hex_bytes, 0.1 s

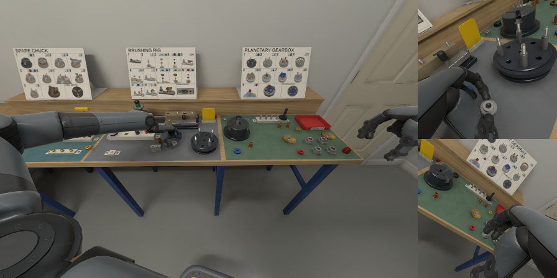R 445 254 263, 0 100 0, 9 0 100, 62, tips 17 7 124, 27 86 125, 6 86 125, -13 40 67. L -182 508 528, 25 95 -19, -51 -4 -86, 12, tips 17 -26 108, 26 -64 110, 6 -45 64, -14 -43 57. Base. Head 15 42. Camera 1398, 0 67 74, 100 0 0

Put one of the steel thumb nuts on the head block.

80080080080080080059480080080080080080080080080080080080080E8017E282272880CFFF8017EC7FA7FA8187F4800800800800800800800800800800800
